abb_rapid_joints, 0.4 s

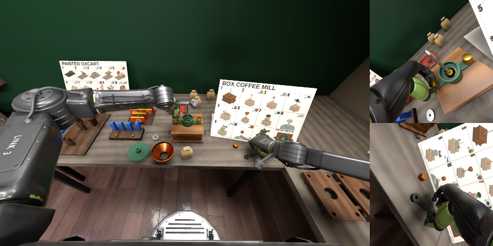R joints 95 79 -125 125 -154 47 -129, 417 -349 19, 11 -30 -95, 94 34 0, 16, tips 17 25 107, 17 69 108, 6 44 74, -10 40 66, -21 39 60. L joints 93 26 -100 97 56 -68 74, 553 49 115, 0 2 -100, -99 11 0, 16, tips 16 -31 124, 24 -63 125, 5 -62 125, -10 -40 58, -21 -40 53. Torso joints 368. Base. Head 0 47. Camera 102 -1 557, 69 0 -73, 0 -100 0
T_ROB_R: MoveAbsJ [94.6,79.1,-125.3,125.0,-153.7,47.0,-129.2], vmax, fine, tool0;
T_ROB_R: g_MoveTo 15.7;
T_ROB_R: Set_thumb [16.6,25.4,106.6];
T_ROB_R: Set_index [17.2,68.7,107.6];
T_ROB_R: Set_middle [6.2,43.5,74.5];
T_ROB_R: Set_ring [-9.8,40.3,66.4];
T_ROB_R: Set_little [-21.4,39.1,60.0];
T_ROB_L: MoveAbsJ [92.8,25.6,-99.9,96.5,55.5,-68.2,73.9], vmax, fine, tool0;
T_ROB_L: g_MoveTo 16.5;
T_ROB_L: Set_thumb [15.8,-30.8,123.9];
T_ROB_L: Set_index [23.6,-62.9,125.0];
T_ROB_L: Set_middle [5.4,-61.6,125.1];
T_ROB_L: Set_ring [-9.6,-40.1,58.4];
T_ROB_L: Set_little [-21.4,-40.1,53.2];
Set_torso [368.0];
Set_base [0.0,0.0,0.0];
Set_head [0.3,46.6];

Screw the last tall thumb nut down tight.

T_ROB_R: MoveAbsJ [94.4,79.1,-125.4,124.9,-154.0,46.8,-129.0], vmax, fine, tool0;
T_ROB_R: g_MoveTo 15.4;
T_ROB_R: Set_index [17.0,68.5,106.8];
T_ROB_R: Set_middle [6.1,43.0,74.2];
T_ROB_R: Set_ring [-9.9,40.4,66.6];
T_ROB_R: Set_little [-21.0,38.9,60.4];
T_ROB_L: MoveAbsJ [92.6,31.3,-100.1,92.5,73.8,-48.2,30.4], vmax, fine, tool0;
T_ROB_L: g_MoveTo 1.3;
T_ROB_L: Set_thumb [15.2,-36.2,122.7];
T_ROB_L: Set_index [22.8,-60.8,124.9];
T_ROB_L: Set_middle [6.2,-59.0,124.2];
T_ROB_L: Set_ring [-9.6,-40.9,56.8];
T_ROB_L: Set_little [-21.2,-40.6,52.4];
Set_torso [369.0];
